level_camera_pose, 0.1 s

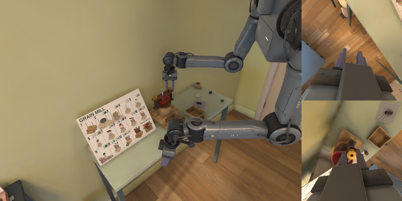R 70 693 1070, 0 100 0, 100 0 -8, 28. L -1 741 538, -25 97 5, 19 0 98, 34. Base. Camera 908, -5 59 80, 100 9 0
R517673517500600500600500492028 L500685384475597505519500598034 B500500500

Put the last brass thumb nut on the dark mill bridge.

R518673518500600500585500448018
